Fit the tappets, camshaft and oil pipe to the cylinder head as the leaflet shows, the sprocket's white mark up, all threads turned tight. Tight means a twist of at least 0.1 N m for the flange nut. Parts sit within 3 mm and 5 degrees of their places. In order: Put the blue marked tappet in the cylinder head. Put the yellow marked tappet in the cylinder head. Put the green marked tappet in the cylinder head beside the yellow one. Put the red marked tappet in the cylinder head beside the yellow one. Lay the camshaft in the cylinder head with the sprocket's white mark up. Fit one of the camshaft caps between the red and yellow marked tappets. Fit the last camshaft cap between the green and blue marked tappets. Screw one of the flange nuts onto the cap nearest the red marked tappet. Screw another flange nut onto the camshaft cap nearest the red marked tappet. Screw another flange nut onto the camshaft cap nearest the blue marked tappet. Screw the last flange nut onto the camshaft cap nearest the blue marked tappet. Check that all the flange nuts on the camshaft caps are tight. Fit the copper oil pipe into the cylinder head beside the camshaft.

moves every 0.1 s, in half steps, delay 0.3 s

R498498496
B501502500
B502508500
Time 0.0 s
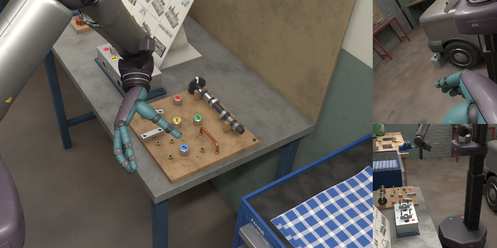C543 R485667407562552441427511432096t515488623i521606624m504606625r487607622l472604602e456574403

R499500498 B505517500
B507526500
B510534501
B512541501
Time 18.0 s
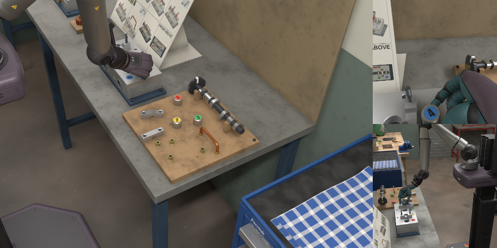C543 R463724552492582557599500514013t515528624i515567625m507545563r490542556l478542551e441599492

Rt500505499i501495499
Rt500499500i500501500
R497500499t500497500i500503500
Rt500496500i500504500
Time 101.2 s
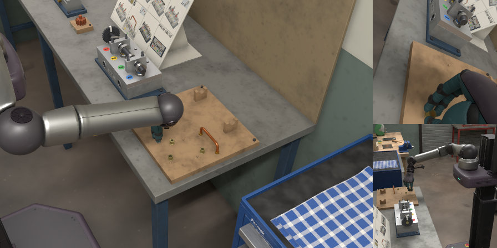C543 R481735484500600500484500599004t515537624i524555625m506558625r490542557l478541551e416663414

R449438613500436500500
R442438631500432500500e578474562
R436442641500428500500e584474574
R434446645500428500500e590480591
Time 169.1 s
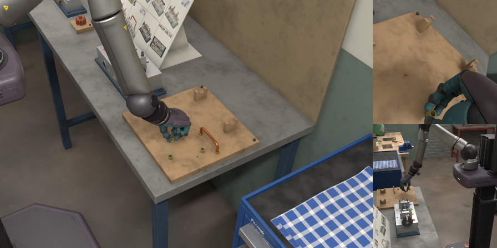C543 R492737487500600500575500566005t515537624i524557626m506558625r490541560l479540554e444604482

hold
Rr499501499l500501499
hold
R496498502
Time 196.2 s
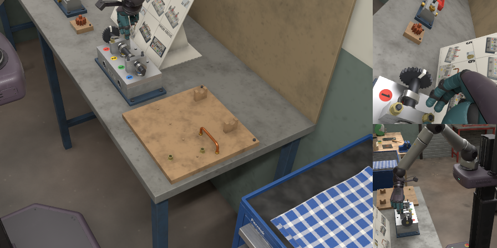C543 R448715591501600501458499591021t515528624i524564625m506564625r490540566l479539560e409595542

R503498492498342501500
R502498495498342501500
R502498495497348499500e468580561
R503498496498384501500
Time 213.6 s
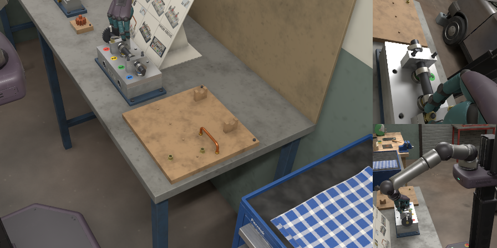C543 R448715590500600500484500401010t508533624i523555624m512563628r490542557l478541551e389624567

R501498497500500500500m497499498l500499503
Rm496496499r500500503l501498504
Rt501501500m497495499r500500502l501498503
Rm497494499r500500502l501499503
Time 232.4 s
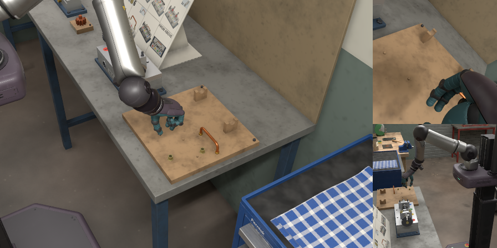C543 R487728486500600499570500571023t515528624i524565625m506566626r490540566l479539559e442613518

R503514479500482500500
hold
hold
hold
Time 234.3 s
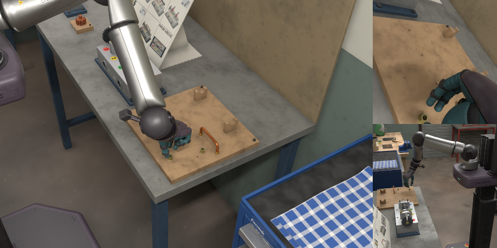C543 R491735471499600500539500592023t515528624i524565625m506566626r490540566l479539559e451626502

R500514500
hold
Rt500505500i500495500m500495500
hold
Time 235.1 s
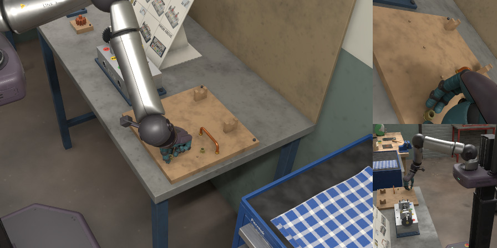C543 R491741471500600500543500590018t515530624i524563626m506563626r490540566l479539559e452630501

Rt500501499i500498499m500499499
Rt501506498i499497498m500498498r500500499
Rt501511497i498496498m500496498r500500497l500500498
Rt501511497m500495498
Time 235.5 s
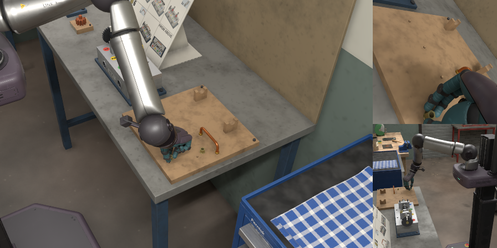C543 R491741471500600500543500590007t515534625i524556626m506556626r490540566l479539559e452630501

Ri499495498r500500497l501500497
R497488499i499493498m500494497r500500497
R497476499i499494498l501501498
R498466501r500500497l500500498
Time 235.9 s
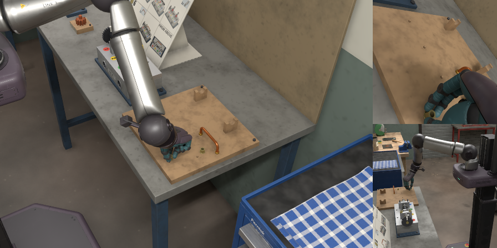C543 R491741471500600500543500590005t515536624i524556626m506556626r490540564l479539558e452630501

R498466501
R498474501r500501497l500500498
hold
hold
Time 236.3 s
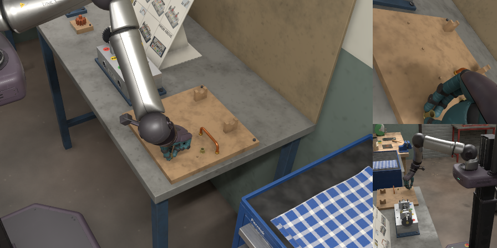C543 R491738471500600499543501590005t515536624i524556626m507556626r490540560l479540555e452628502

Rr500501498l500501498
hold
hold
R493490513502488499500m499494497r499501499l500501499
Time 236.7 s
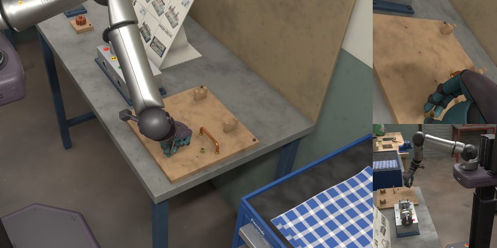C543 R491735471500600499543500590005t515536624i524556626m507556626r490541558l479540553e451626502

R487482527502474499500
R474472555500454500500
R464464580500436500500
R452458606500420500500e472478579
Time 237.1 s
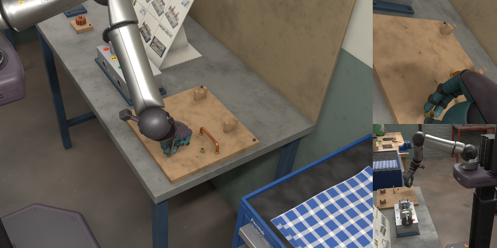C543 R491735471500600500542500591005t515536624i524556626m506556626r490542556l478541551e451626502

R443456624500408500500
R439454633501402502500
R437456639501400502500
R435456639501398502500
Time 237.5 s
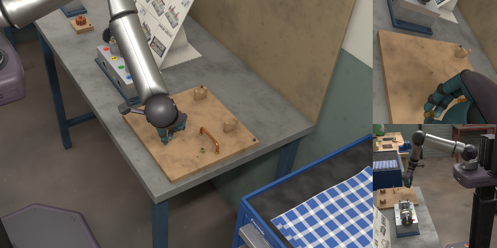C543 R487731481500600500515500599005t515536624i524556626m506555625r490542556l478542551e448623509

R437456639500398500500
R435456639500398500500
R437454639500398500500
R435456639501398502500
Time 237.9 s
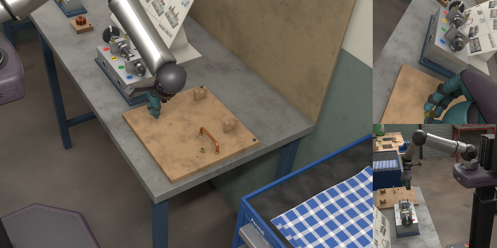C543 R478724502500600500463500593005t515536624i524556626m506555625r490542556l478542551e441618525

R437456639501398502500
R437458639501398502500
R439460638500398500500
R442466627500404500500
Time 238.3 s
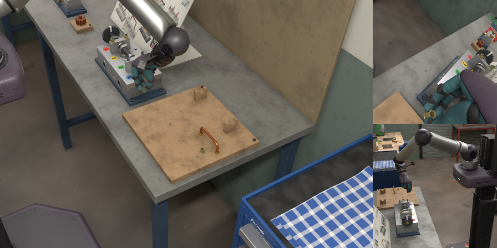C543 R469718521501600500425501566005t515536624i524556626m506555625r490542556l478542551e428614539

R449474613500412500500
R460486585498430501500
R471496559500446500500
R485502532500466500500
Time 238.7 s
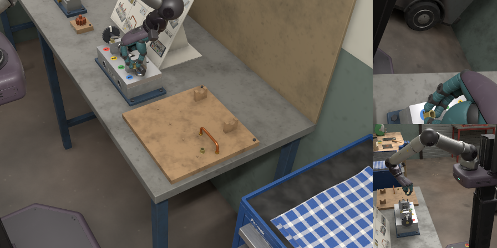C543 R459711545500600500401500511005t515536624i524556626m506555625r490542556l478542551e414611551

hold
hold
hold
hold
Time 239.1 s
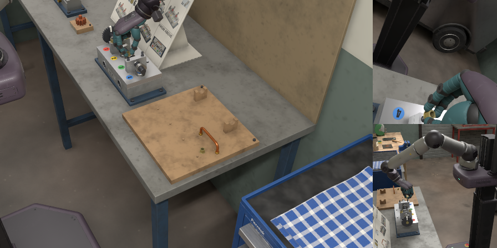C543 R454710556500600500402500480005t515536624i524556626m506555625r490542556l478542551e406612556

hold
hold
R499498494
hold
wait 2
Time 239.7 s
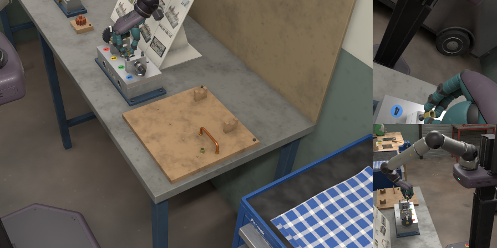C543 R453710557500600500403500475005t515536624i524556626m506555625r490542556l478542551e406612556

hold
R500504496
R500508496
R500514496
R500516496
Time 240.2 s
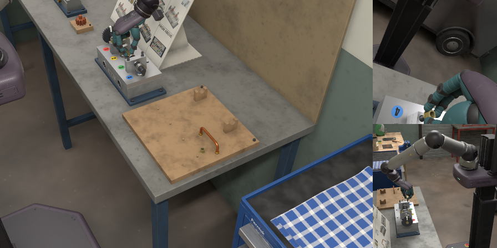C543 R453710557500600500403500475005t515536624i524556626m506555625r490542556l478542551e406612556

R500518496
R500518496
hold
hold
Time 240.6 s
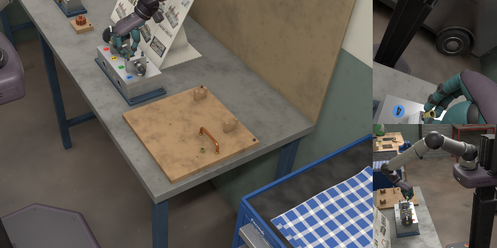C543 R453712557500600500403500475005t515536624i524556626m506555625r490542556l478542551e406613557

R500502496
hold
hold
R500500496500546500500t502515495i498493498m500493497
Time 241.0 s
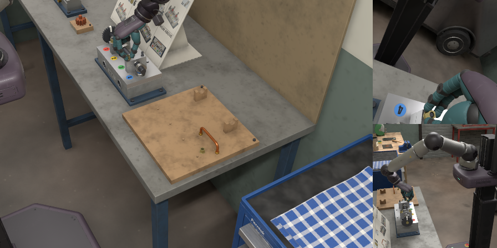C543 R453714557500600500403500475005t514535624i524555625m506556625r490542556l478542551e407614557

R500500496500592500500t502517494i498492497m500492496r500501500
R500500496500632500500t502518494i498492497m500491496
R500500496500648500500
R500500496500654500500e501458475
R500500496500656500500
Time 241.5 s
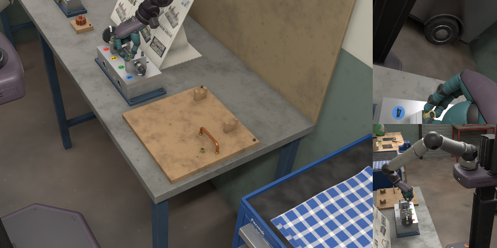C543 R453714557500600500400500500004t514536624i524555625m506556625r490543556l478542551e408614556

R500500496501658502500
R500500496501658502500
R500500496501658502500
R500500496500658500500e427446501
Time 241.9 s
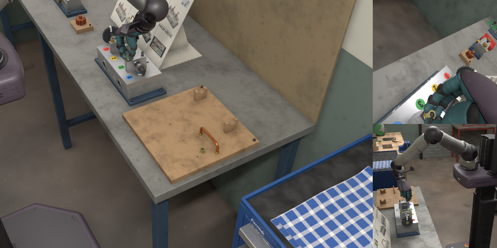C543 R453714557501600500429500571004t514536624i524554625m506556626r490543556l478542551e410607551

R500500496498658501500
R500500496498658501500
R500500496500658500500e387466516
R499500494500658500500
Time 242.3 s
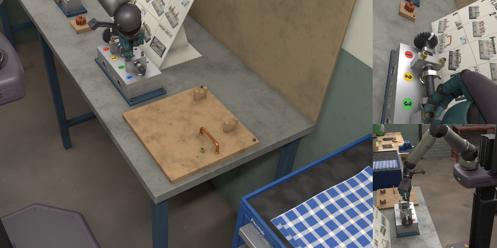C543 R453714557500600501494499600004t514536624i524554625m506555625r490543556l478542551e403598549

R497500495500658500500
R497500495500658500500
R497500495500658500500
R498500496502658499500e433524527
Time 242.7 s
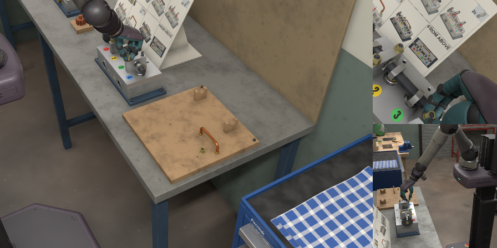C543 R454714557500600500576500565004t514535625i524554625m506555625r490543556l478542551e387593551

R498500496502658499500
R498500496500658500500
R498500496500658500500t503519493m499493496
R498500496500656500500
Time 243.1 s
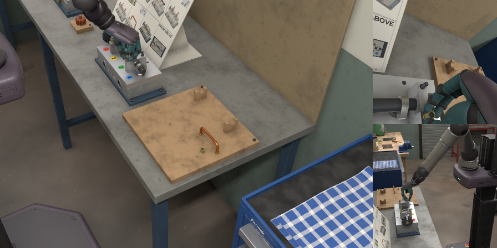C543 R454714557500600500599500488004t515535625i524554625m506555625r490543556l478542551e373593554

R498500496500656500500
R498500496501656502500
R498500496501656502500
R500500496501650502500t502514495i499495498m500495497
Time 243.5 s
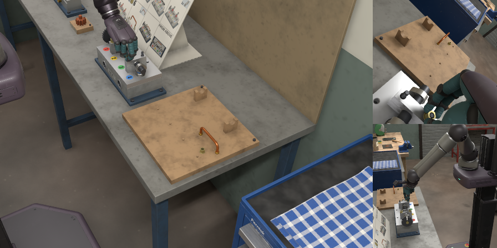C543 R453715556501600500559500419004t514535625i524554625m505554625r490543556l478542551e373600559

R500500496499614503500t501505498i500498499m500498499
R500500496499574503500t500499500i500501500m500501500
Rt501497500i500504500m500503500
Rt501496500i500506500m500506500
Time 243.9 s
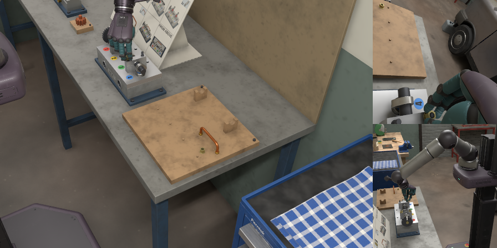C543 R453715556501600501482501402004t514535624i524554625m505555625r490543556l478542551e385609562

Rt501494500i500510500m500509500r500498504l500498504
Rt501496500i500507501m501507501r500499503l500499503
Rt501500500r500498506l501498505
Ri499501500m501501500r500500504l501499503
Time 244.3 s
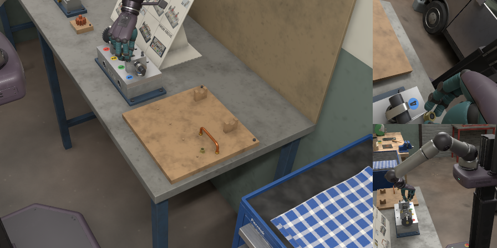C543 R453715556500600500460500408014t514530624i524558625m505559625r490543556l478542551e392612562

R499498498500492500500r500500504
R499498498500454500500r500500502l500500502
R499498498502408499500r500500502
R499498498502372499500r500500502l500500502
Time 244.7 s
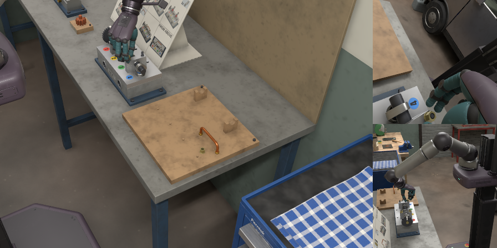C543 R453715556500600500460500408021t515528624i524564626m506564625r490541562l478539556e393612562

R499498498500352500500
R499498498499344498500r500499501l501500501
R499498498499342498500r500499501l501500501
R497498499499340498500
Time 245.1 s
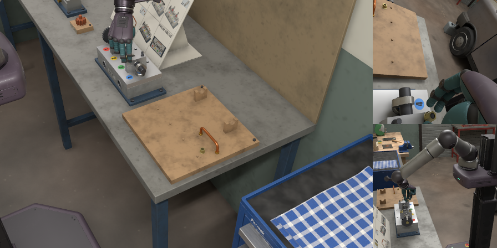C543 R453715556500600501503501400020t515529624i523564625m506564625r490541565l478539558e385609562

R497498499499340498500
R496498497499340498500
R495500498500340500500
R493500499500340500500e547470474
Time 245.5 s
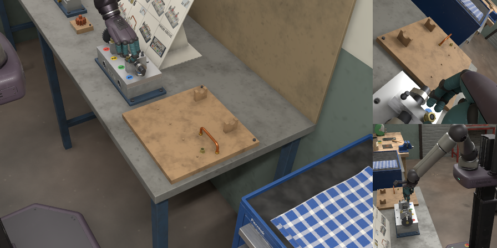C543 R454715556500600500576500435020t515529624i523564625m506564625r490540566l479539559e373600559

R492500497500340500500
R492498497503340501500e597494479
R492498497503340501500
R494498496503342501500e619518479
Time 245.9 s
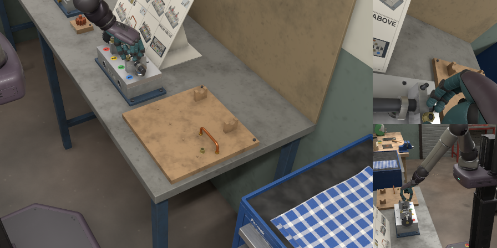C543 R454715556500600499599500513021t515529625i523564625m506564625r490540566l479539559e374593554

R495500494501342502500
R496500491501342502500e609542486
R496498491502340504500e598550491
R496498488500340504500e584558498
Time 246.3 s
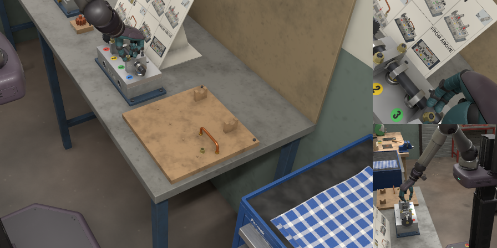C543 R454715557501600499557500582020t515529625i523564625m506564625r490540566l479539559e388593551

R499498489499340503500e571562503
R501500488499342503500e556564510
R502500490499342503500e541564515
R501500493499342503500e524562522
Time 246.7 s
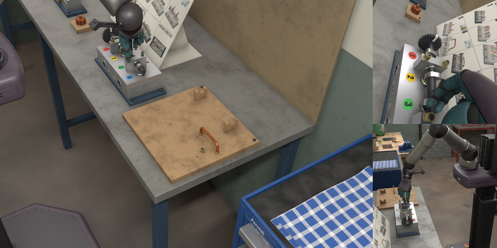C543 R453715557501600500477500597020t515529625i523564625m506564625r490540566l479539559e403599550

R502498495499342503500
R500498496498342501500
R500498496498350501500
R501498497498388501500
